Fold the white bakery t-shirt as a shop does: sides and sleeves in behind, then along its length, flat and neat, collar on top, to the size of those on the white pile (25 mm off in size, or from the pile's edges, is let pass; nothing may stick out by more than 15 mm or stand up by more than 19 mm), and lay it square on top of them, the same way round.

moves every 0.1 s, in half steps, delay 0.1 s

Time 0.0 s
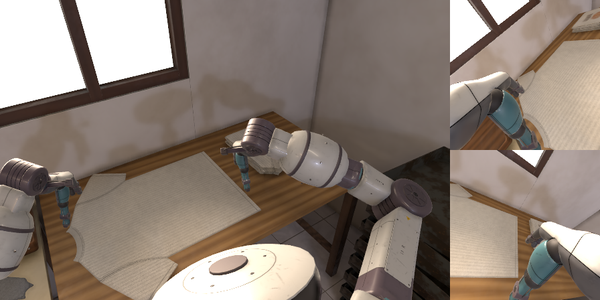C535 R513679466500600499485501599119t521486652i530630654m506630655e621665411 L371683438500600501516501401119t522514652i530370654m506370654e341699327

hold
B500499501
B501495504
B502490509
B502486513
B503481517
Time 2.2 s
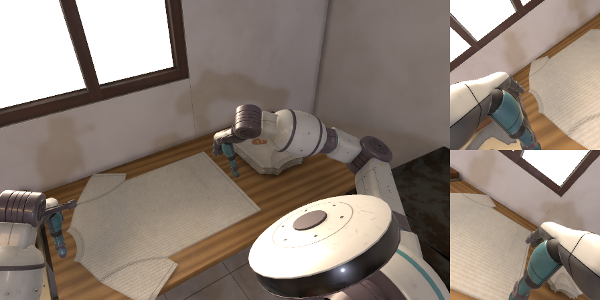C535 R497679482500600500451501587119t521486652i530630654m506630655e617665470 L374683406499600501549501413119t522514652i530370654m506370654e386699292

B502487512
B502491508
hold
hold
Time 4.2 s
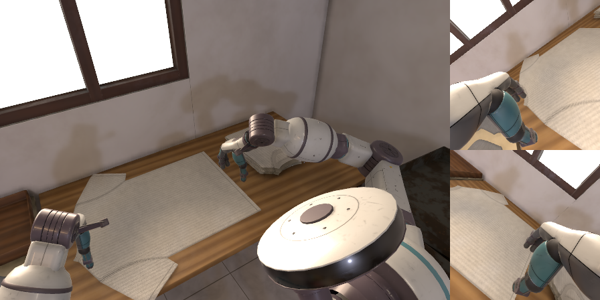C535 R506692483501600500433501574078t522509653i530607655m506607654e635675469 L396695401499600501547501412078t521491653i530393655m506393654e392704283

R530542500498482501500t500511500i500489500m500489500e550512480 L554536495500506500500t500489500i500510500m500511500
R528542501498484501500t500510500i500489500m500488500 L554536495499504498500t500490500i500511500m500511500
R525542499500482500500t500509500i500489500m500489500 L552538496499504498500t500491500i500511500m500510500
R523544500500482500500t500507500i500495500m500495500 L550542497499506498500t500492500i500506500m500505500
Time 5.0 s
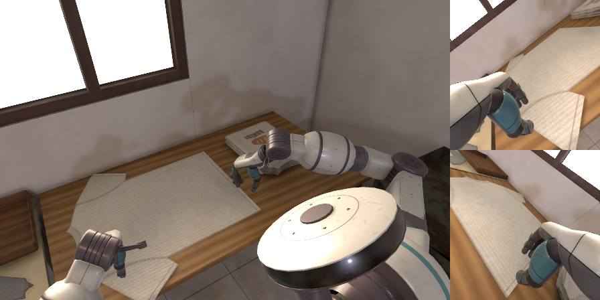C535 R517711483501600500415501553042t522526653i530588655m506589655e652681461 L418712400499600501540501408042t521474653i530412655m506412654e395711278

R513538500500482500500t499500500i500500499m500499500 L532538499500504500500t500499500i500499500
R511538500500482500500t500501500i500502500m500501500 L525536499500504500500
R509536501500484500500t500499500e517504489 L522534501500506500500
R508534499498484501500 L520532501
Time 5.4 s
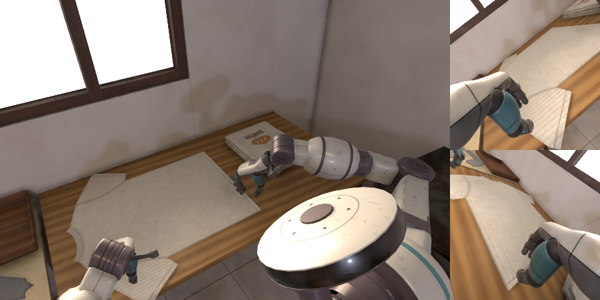C535 R520719483501600500409501541039t521528653i530588654m506588654e656683458 L424720400499600501537501407040t521473653i530411655m506412654e397714277

R506530500498486501500 L515530501500504500500
R504530501500486500500 L511528502500504500500
R503526501500488500500 L510526503500504500500
R503524501500490500500 L510524503500504500500
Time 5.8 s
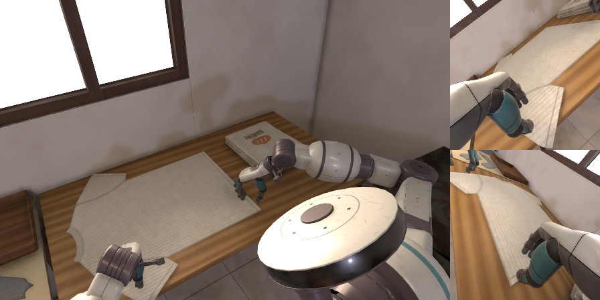C535 R521725483501600500405501532040t521528653i530589655m506588654e658685457 L427726400499600501534501406040t521473653i530411655m506412654e398716276

R503520501500490500500 L507520502
R502518499500492500500 L504516501500502500500
R499510498500494500500 L502510499
hold
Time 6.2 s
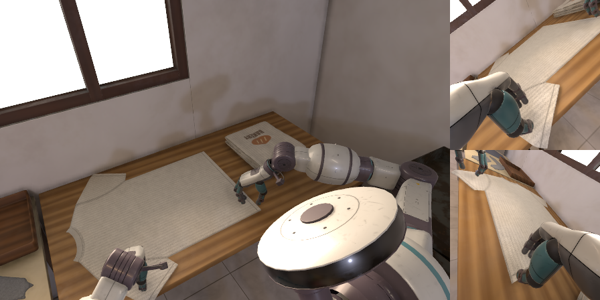C535 R522730483501600500403501524040t521528653i530589655m506588654e658686456 L429730400499600501532501405040t521473653i530411655m506412654e399718275

R500500500
hold
hold
R500504500 L500504500
R500508500 L500508500
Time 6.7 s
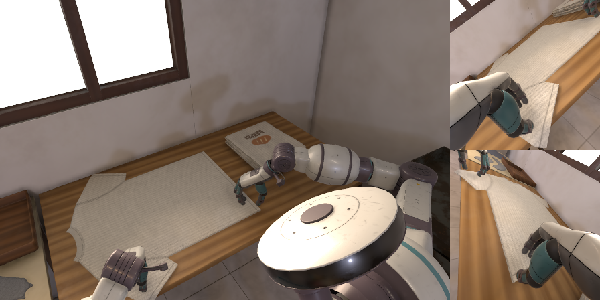C535 R522730483501600500403501523040t521528653i530589655m506588654e658687456 L428731400499600501532501405040t521473653i530411655m506412654e399718274

R499512498 L499512498
R499514496 L501512497
R499514496 L502514495
R499514496 L502514495
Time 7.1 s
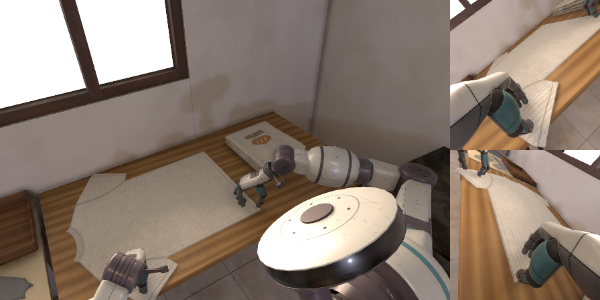C535 R522733482501600500403501523040t521528653i530589655m506588654e658688456 L429734400499600501532501405040t521473653i530411655m506412654e399718273

R499512498 L501512497
R499510498 L500510500
L500506500
R500502500 Lm500499500
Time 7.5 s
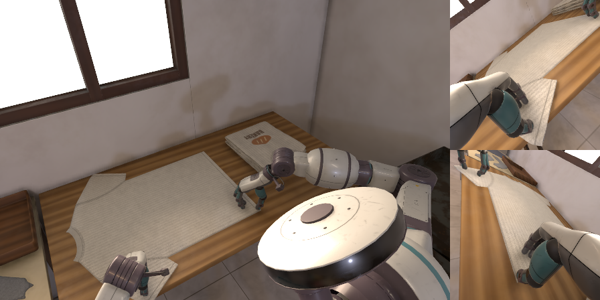C535 R522735482501600500403501523040t521528653i530589655m506588654e658688456 L429735399499600501532501405040t521473653i530411655m506412654e400719272

Li500501500
hold
R500502500
R500504500 L500506500
R500506500 L500508500
Li501501499
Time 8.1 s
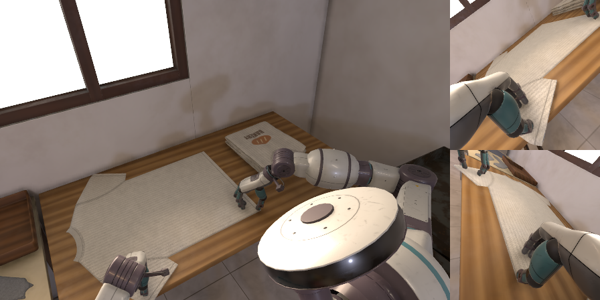C535 R522736482501600500403501523040t521528653i530589655m506588654e658689456 L429735399499600501532501405040t521473653i530411655m506412654e400719272

Lt501499500
Lm499500500
hold
Lt501500500
hold
Li499500501m500500501
R500504500
hold
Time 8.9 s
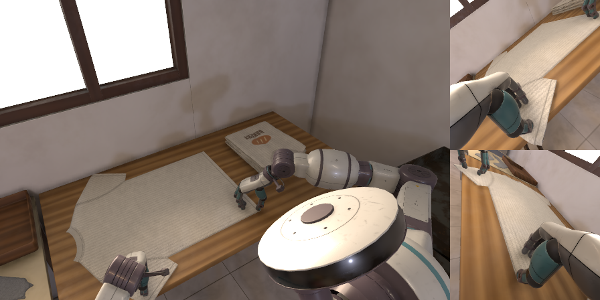C535 R522736482501600500403501523040t521528653i530589655m506589654e658689456 L429735399499600501532501405040t521472653i530412654m505412654e400719272

R498504501 Lm501499500
Ri500499500
Rt500499501
hold
Rt500502501i500497500m500498501 Lt501498500i500503500m500502500
R496504501t500505500i500494500m500496500 L499508503t500496500i500506500m500505500
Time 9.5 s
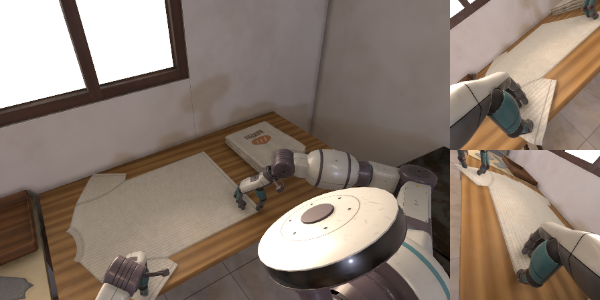C535 R522736482500600500403500523040t521528653i530588655m506588654e658689456 L429735399499600501532501405040t521472653i530412655m506412654e400718272

R494504502t500506500m500495500 L498508505
R494504502t500507500i500494500m500495500 L498508507t500496500i500506500m500505500
R494504502t500506500i500494500m500495500 L498508507t500496500i500506500m500505500
R492504503t500505500i500494500m500495500 L498508505t500496500i500506500m500505500
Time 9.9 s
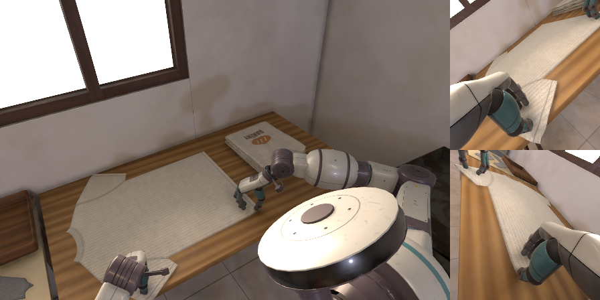C535 R521736482501600500403501523028t521534654i530582655m506583655e657689456 L429735400499600501532501405031t521469653i530418655m506417654e400719273

R492504503t500506500i500493500m500495500 L498508505t500496500i500506500m500505500
R494504502t500506499i500493499m500495500 L498508507t500496500i500507499m500505500
R494504502t500506499i500493499m500495500e497496503 L498508507t500495500i500507499m500505500
R492504503t500506500i500493500m500495500e495498504 L498508505t500495500i500506500m500505500
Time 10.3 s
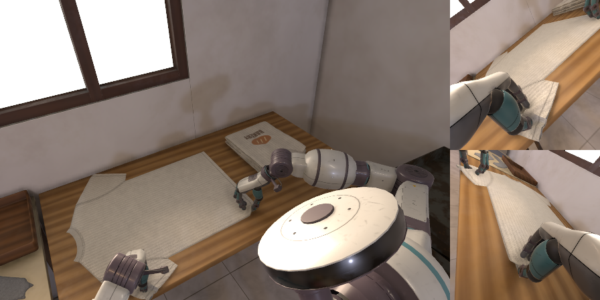C535 R519736482501600500403501523016t521540653i530575655m506577655e656689457 L428735402499600501532501405021t521465653i530425655m506423654e400720274

R492504503i500495500m500495500e495500504 L498508505t501495500i500505500m500505500
R494504502t500504500i500494500m500495500 L498508507t501495500i500505500m500505500
R494504502t500506500i500493500m500495500 L498508507t500495500i500506500m500505500
R492504503t500506500m500495500 L496508506t500494500i500506500m500505500
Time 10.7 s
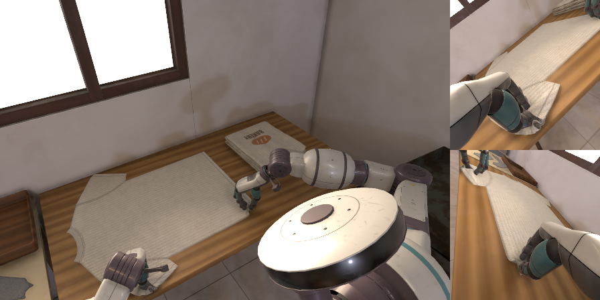C535 R518736483501600500403501523005t521544654i530568655m506571655e655689458 L428735403499600501532501405010t521461653i530431655m506429654e400721276

R494504502t500506500i500493499m500495500 L498508505t500494500i500506500m500505500
Rt500507500m500495500 Lt500494500i500506499m500505500
Rt501504499m500494500 Lt501493500m500505500
R498506501m500494499 Lt501498499m500505500
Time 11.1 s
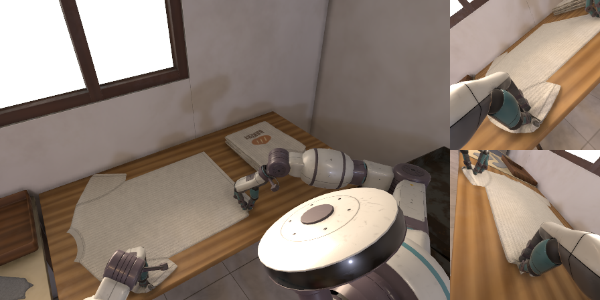C535 R517736483501600500403501523000t521547655i530564655m506567655e654689458 L428735403499600501532501405001t521457654i530436655m506434655e400722277

Rt501514496i499492497m500496498 Lt501488496i500509497m500503498
Rt503526491i499484494m501494496 Lt503476491i499517493m500506496
Rt504536485i499478490m501490494 Lt505465485i498523489m501509494
Rt505536483i498478489m501490494 Lt505464485i498524489
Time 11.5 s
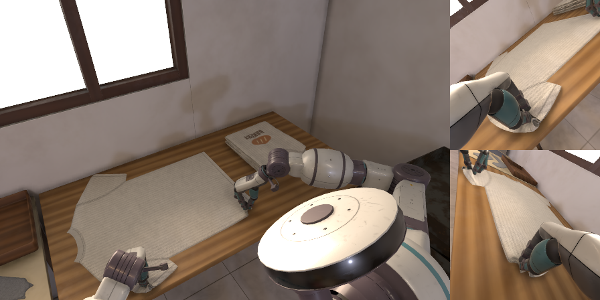C535 R517736483501600500403501523000t521551654i530561654m506564655e654689458 L428735403499600501532501405000t520455653i530437655m506439653e400722277

hold
Rt505535484
hold
hold
R499502503499504498500 L497500503497500499500
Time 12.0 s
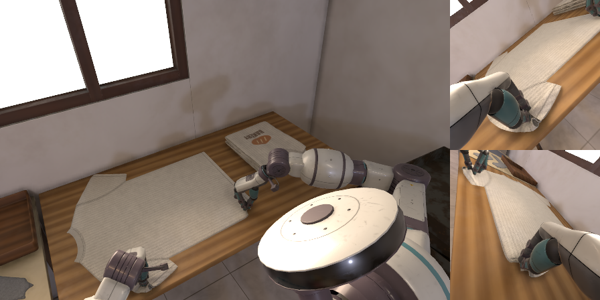C535 R517736483500600500403500524000t520552653i531561654m506563654e654689458 L428735403499600501532501405000t520454653i530438655m507439653e400722277

R497498503499508496500 L496490508497498499500
R495494504499510496500 L495484510497498499500
R497490503499510496500 L495480508496498499500
R498490505499510496500 L493476511495496498500
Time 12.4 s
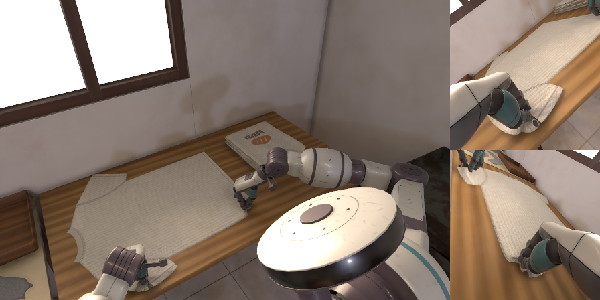C535 R517735484503600499404503529000t520554653i532562655m506560652e653689459 L427733405500600499533499406000t520454653i530438655m507438653e399722281

R496490506499510496500 L493474511495496498500
R496488506498512494500 L492474513495496498500
R496486506498514494500 L492472513495496498500
R495486508498514494500 L491472516495496498500
